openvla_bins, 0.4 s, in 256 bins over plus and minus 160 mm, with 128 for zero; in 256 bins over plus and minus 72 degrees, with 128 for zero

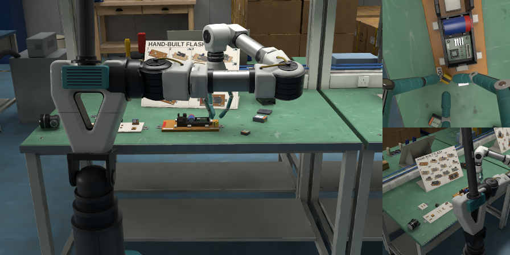R 90 -47 1636, 2 94 35, 66 -27 70, 25, tips 0 -19 200, 16 9 200, -17 9 200. Base. Camera 1398, -2 -93 -35

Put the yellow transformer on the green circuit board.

129 137 131 128 128 128 41 128 127 128 129 129 128 127 129 128 128 128 128
